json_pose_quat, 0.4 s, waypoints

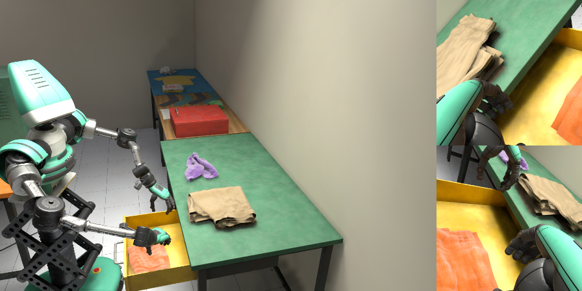R 560 -250 826, -11 20 -97, 40 91 14, 52, tips 15 13 124, 21 80 125, 4 80 125, -13 81 122, -28 83 109. L 538 -19 843, -9 -4 -99, -99 7 9, 52, tips 15 -14 124, 21 -80 126, 4 -81 126, -13 -81 122, -28 -83 110. Base. Camera 875 -1353 1841, -4 90 -43, 100 5 1
{"right": {"position": [0.560, -0.250, 0.826], "rotation": [0.076, -0.197, -0.974, -0.086], "gripper": 0.052, "thumb": [0.015, 0.013, 0.124], "index": [0.021, 0.080, 0.125], "middle": [0.004, 0.080, 0.125], "ring": [-0.013, 0.081, 0.122], "little": [-0.028, 0.083, 0.109]}, "left": {"position": [0.538, -0.019, 0.843], "rotation": [0.048, 0.683, -0.729, -0.014], "gripper": 0.052, "thumb": [0.015, -0.014, 0.124], "index": [0.021, -0.080, 0.126], "middle": [0.004, -0.081, 0.126], "ring": [-0.013, -0.081, 0.122], "little": [-0.028, -0.083, 0.110]}, "base": [0.000, 0.000, 0.000]}

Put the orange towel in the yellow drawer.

{"right": {"middle": [0.004, 0.081, 0.125], "little": [-0.028, 0.082, 0.109]}, "left": {"position": [0.544, -0.080, 0.702], "rotation": [0.053, 0.685, -0.726, -0.011]}}
